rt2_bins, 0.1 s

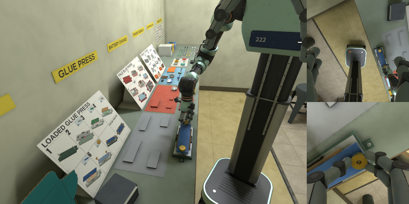R 257 -322 63, 0 0 -100, -100 8 0, 19, tips 0 -18 145, 12 18 146, -12 18 146. L 622 -14 591, 0 0 -100, 0 -100 0, 126, tips 0 75 145, 12 -74 147, -12 -74 147. Base. Camera 953 44 663, -65 -56 -51, -63 78 -5

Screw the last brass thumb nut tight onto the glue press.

0 128 128 128 128 128 87 246 128 129 128 128 128 128 128 128 127 128 128 128 128 128 128 0 128 128 128 128 128 128 128 128 128 128 128 128
